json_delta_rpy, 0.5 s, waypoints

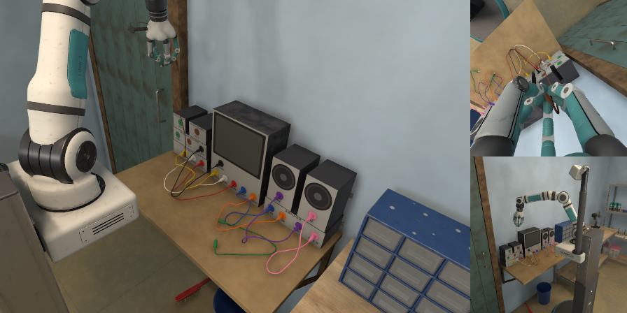R 567 333 511, 15 9 -98, 99 -1 15, 15, tips 0 -16 143, 9 -4 146, 8 11 145, -11 13 145, -13 -5 146. Base. Camera -96 -623 853, 63 55 -55, 69 -72 7

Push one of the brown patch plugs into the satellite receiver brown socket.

{"arm": {"position": {"x": 0.1, "y": 0.0, "z": 0.1}, "grip": 0.00, "thumb": {"thumb_x": -1.0, "thumb_y": 16.0, "thumb_z": -10.0}, "index": {"index_x": -26.0, "index_y": 4.0, "index_z": -19.0}, "middle": {"middle_x": -20.0, "middle_y": -12.0, "middle_z": -14.0}, "ring": {"ring_x": 19.0, "ring_y": -17.0, "ring_z": -16.0}, "little": {"little_x": 30.0, "little_y": 8.0, "little_z": -24.0}}, "base": {"forward": 0.1, "left": 0.1, "turn_left": 0.0}}
